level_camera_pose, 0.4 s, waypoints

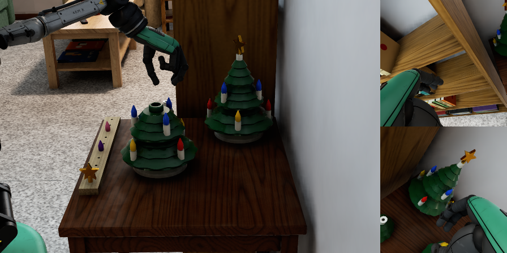R -71 437 1220, 1 100 0, 99 -1 13, 27, tips 15 26 124, 24 68 125, 6 68 126, -10 41 62, -22 40 57. L -219 283 1461, 0 100 0, -93 0 -36, 96, tips 15 12 123, 21 -106 124, 4 -106 125, -13 -107 122, -28 -104 102. Camera 605, -1 42 91, 100 3 0
R482609555501600500599499513027t500500500i500500500m500500500r500500500l500500500 L445571615500600500407500464096t500500500i500500500m500500500r500500500l500500500

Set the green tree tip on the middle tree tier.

R480623578501600501586499551027t499500500r500500503l501499503
